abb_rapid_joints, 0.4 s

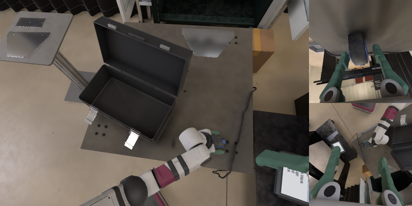R joints 115 2 8 -154 115 -154, 509 51 502, 0 0 -100, 0 100 0, 100. L joints 32 1 57 19 -52 -26, 602 156 47, 54 -30 -79, 48 88 -1, 64. Torso joints 809. Camera 372 181 799, 15 35 -93, 81 -57 -9
T_ROB_R: MoveAbsJ [114.9,1.8,7.6,-154.5,114.8,-153.5], vmax, fine, tool0;
T_ROB_R: g_MoveTo 100.0;
T_ROB_L: MoveAbsJ [32.0,0.5,56.9,18.7,-52.2,-25.7], vmax, fine, tool0;
T_ROB_L: g_MoveTo 64.3;
Set_torso [809.2];

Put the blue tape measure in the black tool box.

T_ROB_R: MoveAbsJ [115.3,1.8,6.5,-154.4,114.3,-153.8], vmax, fine, tool0;
T_ROB_L: MoveAbsJ [35.0,0.5,49.3,19.7,-47.3,-26.7], vmax, fine, tool0;
